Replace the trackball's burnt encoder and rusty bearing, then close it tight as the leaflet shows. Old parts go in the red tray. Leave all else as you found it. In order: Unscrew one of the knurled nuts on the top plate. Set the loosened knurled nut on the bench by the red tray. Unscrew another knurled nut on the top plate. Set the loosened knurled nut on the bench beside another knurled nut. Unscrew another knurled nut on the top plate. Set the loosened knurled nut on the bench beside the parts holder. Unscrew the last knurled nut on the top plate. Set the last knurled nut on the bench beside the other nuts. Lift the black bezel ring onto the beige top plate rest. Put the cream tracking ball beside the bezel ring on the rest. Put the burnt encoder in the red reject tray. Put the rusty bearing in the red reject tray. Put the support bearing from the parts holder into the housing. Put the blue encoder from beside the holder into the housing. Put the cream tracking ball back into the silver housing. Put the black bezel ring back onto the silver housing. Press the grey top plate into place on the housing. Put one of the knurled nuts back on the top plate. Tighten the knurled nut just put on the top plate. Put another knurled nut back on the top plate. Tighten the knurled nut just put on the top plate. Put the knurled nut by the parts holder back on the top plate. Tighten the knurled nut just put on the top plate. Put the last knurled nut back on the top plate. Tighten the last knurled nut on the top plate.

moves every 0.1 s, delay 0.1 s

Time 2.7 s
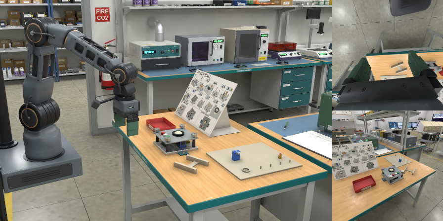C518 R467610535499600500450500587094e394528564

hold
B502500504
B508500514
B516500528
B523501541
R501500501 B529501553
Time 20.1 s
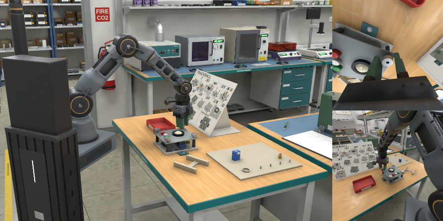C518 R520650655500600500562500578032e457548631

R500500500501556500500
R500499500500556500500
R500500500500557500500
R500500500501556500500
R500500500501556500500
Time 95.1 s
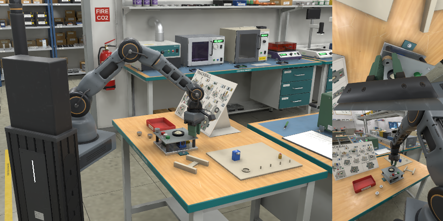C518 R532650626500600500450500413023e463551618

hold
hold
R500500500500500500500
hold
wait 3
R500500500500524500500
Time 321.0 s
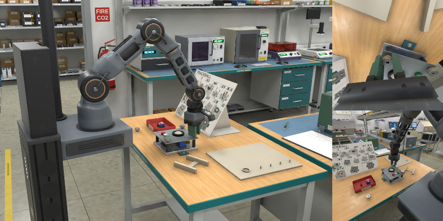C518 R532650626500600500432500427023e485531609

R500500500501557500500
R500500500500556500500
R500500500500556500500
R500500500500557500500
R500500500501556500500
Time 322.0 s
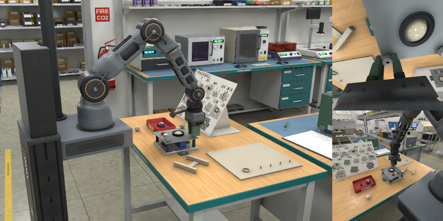C518 R532650626500600500473500596023e485531609

R501500499501556500500
R501500499501557500500
R501500499501557500500
R501500499501557500500
R501500499500557500500
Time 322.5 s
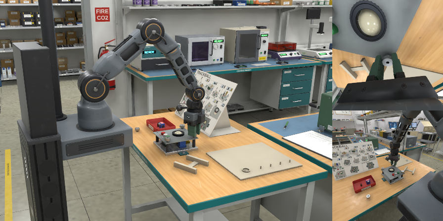C518 R532650626500600500570500571023e485531609

R501499499500557500500
R500499499500556500500
R500499499500556500500
R500499499500556500500
R500499499500556500500
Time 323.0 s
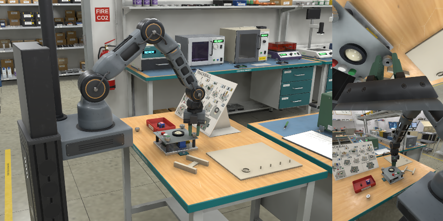C518 R532650626500600500597500474023e485531609

R500499499500553500510
R500499499500533500509
R500499499500512500500
hold
hold
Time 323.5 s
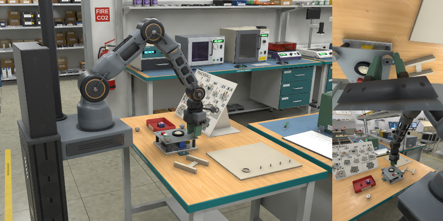C518 R532649626500600500563500423032e485531609

hold
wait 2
R500500500500476500500
R500500500500451500500
R500500500500442500500
R500500500500442500500
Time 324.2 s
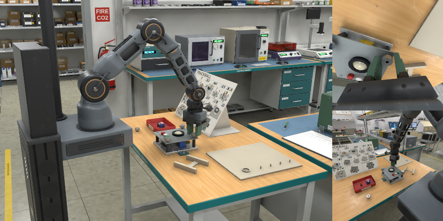C518 R532649626500600500586500450032e485531609

R500500500500442500500
R500500500500442500500
R500500500500442500500
R500500500500442500500
R500500500500442500500
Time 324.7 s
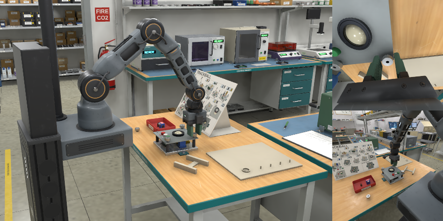C518 R532650626500600500585500553032e485531609

R500500500500442500500
R500500500500442500500
R500500500500442499500
R500500500500442499500
R500500499499441500500
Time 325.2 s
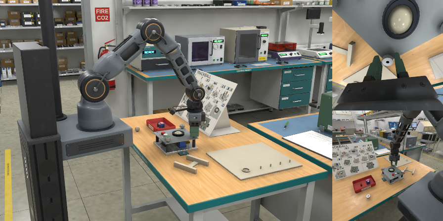C518 R532650626500600500492500600032e485531609

R500500500499442500500
R500500500500442500500
R500500500500441500500
R500500500499446500483
R500500500499467500500
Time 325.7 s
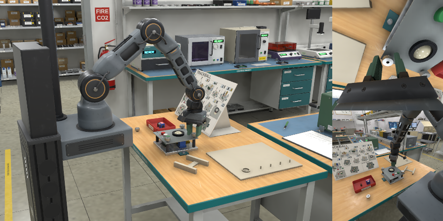C518 R532650626500600500408500538032e485531609

R500500500500488500500
hold
hold
hold
hold
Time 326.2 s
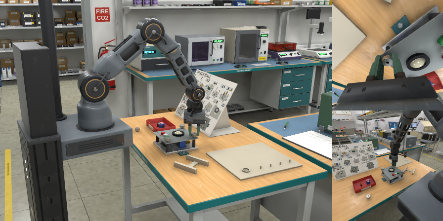C518 R532650626500600500400500509024e485531609

hold
R500499500500504500500
R500499500500524500500
R500499500500545500500
R501499500500556500500
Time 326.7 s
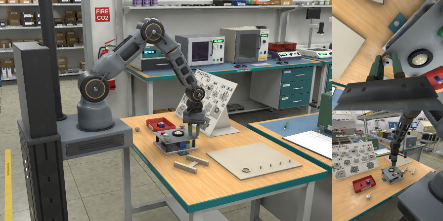C518 R532650626500600500406500533023e485531609

R501499500500558500500
R501499500501558500500
R501499500501558500500
R501499500500558500500
R501499500500557500500
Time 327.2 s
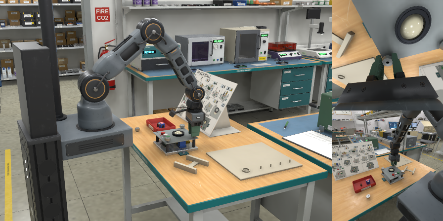C518 R532650626500600500485500599023e485531609

R501499499501558500500
R501499499501558500500
R501499499500558500500
R501499499500558500500
R501499499500558500500
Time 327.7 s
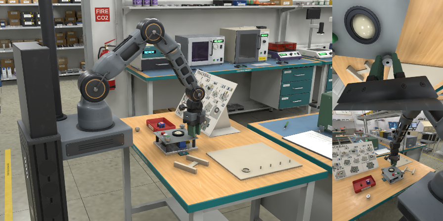C518 R532650626500600500580500560023e485531609

R501499499500558500500
R500499499500557500500
R500499499500554500500
R500499499500533500500
R500499499500513500500
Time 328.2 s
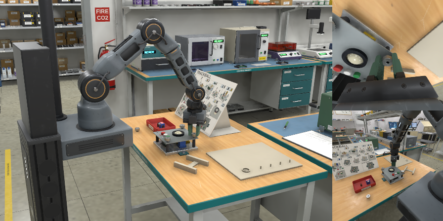C518 R532650626500600500593500464023e485531609

hold
hold
R500499499500501500513
hold
hold
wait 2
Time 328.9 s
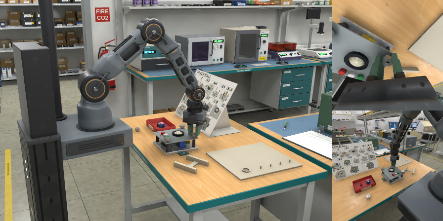C518 R532650626500600500591500459023e485531609

hold
R500498500
R499487500500499500500
R496475503500496500500
R484474513500481500500
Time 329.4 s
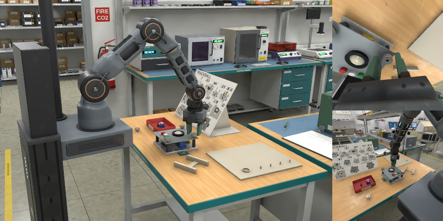C518 R532647626500600500591500459036e484530609

R470482525500465500503
R459494535500454500500
R454505539500448500500
R452510540500444500500
R452511540500444500503
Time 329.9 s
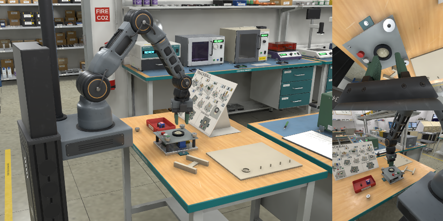C518 R516640640500600500597500523036e472522614

R452510540500444500503
R452511540500444501503
R452511540500445501503
R451511541500445500500
R451511541500444500500
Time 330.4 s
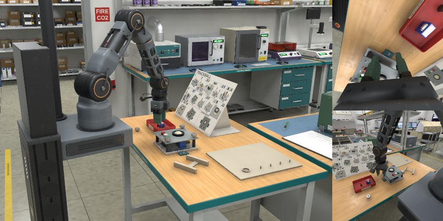C518 R490646661500600499529500596039e462523628

R452511540500445501500
R456515537500449501500
R461520533501455501500
R475525522501471501500
R488526511501486500500
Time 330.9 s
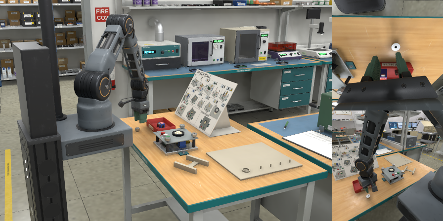C518 R465654681500600499437501578039e450529643

R496517503501495500500
hold
R500500500
hold
hold
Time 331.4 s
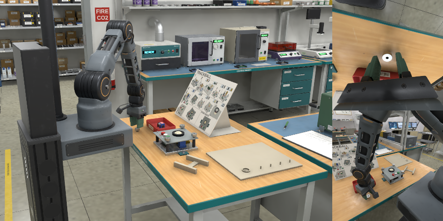C518 R462661684500600500428500569039e449535648

hold
R500510499
R500518499500500500476
R501513500
hold
R500499500500500500500
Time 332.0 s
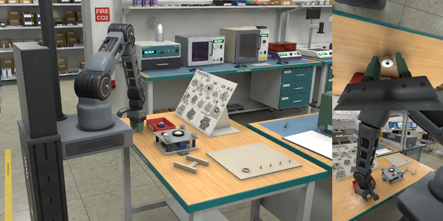C518 R462666684500600500428500569039e450538650

hold
hold
R500500500
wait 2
R507494489500480500500
R515487477500459500500
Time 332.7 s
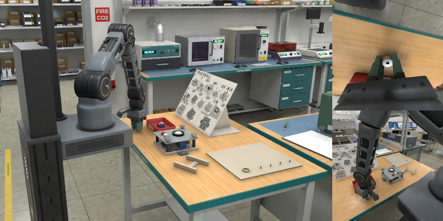C518 R462665684500600500428500569023e450538650

R519482470500448500500
R520482469499444499500
R520482469499443499500
R520482469500443499500
R520482468500443499500
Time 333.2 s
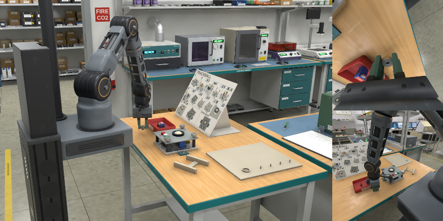C518 R471657669500600500401500483023e456529639

R520482468499442499500
R520481468499442499500
R520482469499443500500
R520483469499443500500
R520486470499445499500
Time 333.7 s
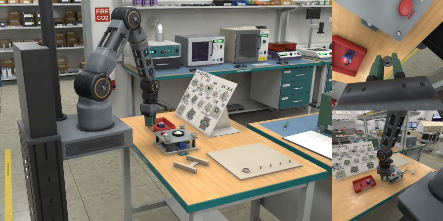C518 R482647652500600501468500405023e459520625

R515498476500457499500
R510511484500470500500
R505511492499485500500
R502504498
hold
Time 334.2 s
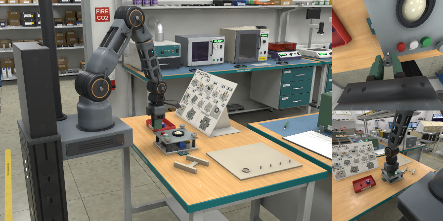C518 R489647641499600500535500406023e464519619

hold
R500503500
R499506500
R500506500
R500505500
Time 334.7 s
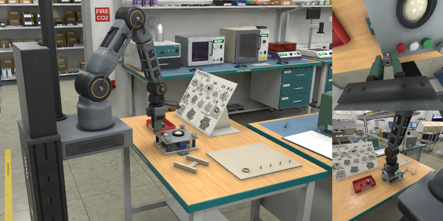C518 R489648641500600500535500406023e465520620

R501505500
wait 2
R501503500
R500502500
R500501500
R499501499
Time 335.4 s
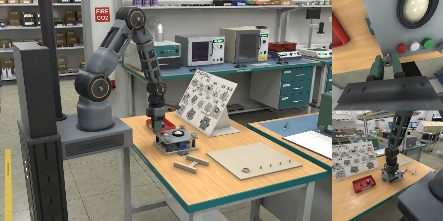C518 R489648641500600500535500406023e465520620

R500501499
hold
R501501499500500500500
R502501499
R502501500
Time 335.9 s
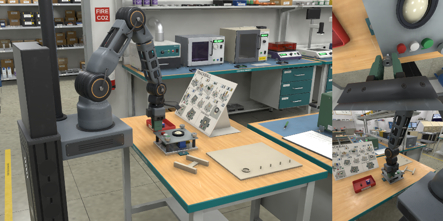C518 R489648641500600500535500406023e465520620

R501501501
R499500502
hold
R498500501
hold
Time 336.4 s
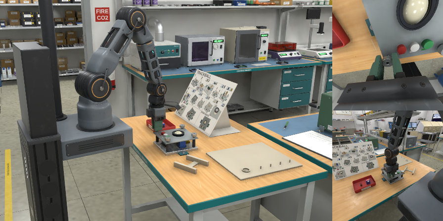C518 R489649641500600500535500406023e465520620

R497500500
R497500499
R498500499
R499500500
hold
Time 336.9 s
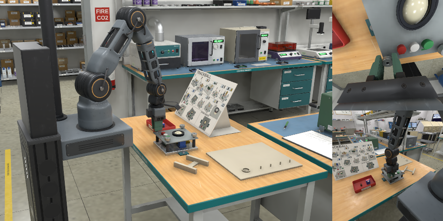C518 R489649641501600500535500406023e465520620

hold
R499501500
R500503500
hold
hold
hold
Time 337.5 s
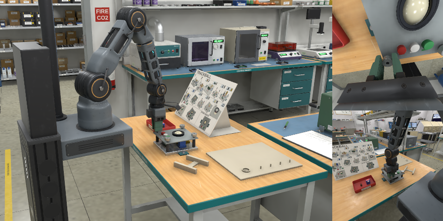C518 R490649641500600500535500406023e465520620

R499502500500524500500
R499502500500547500500
R499502500501556501500
R499502500501558501500
R499502500500558500500
